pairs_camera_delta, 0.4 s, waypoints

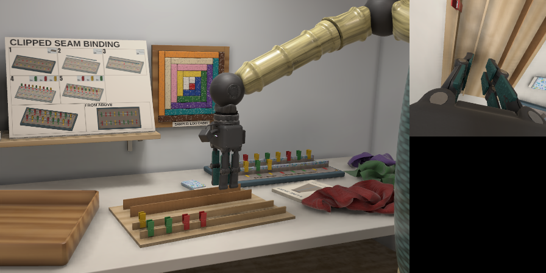R 52 111 1149, -2 98 20, -44 -18 88, 28. Base. Camera 1200, 2 -98 -19

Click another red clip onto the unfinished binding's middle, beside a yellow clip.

position x=-47 y=+34 z=-89 rotation rx=-0.4 ry=-0.9 rz=-0.1 | base forward=+0 left=+0 turn_left=+0.0
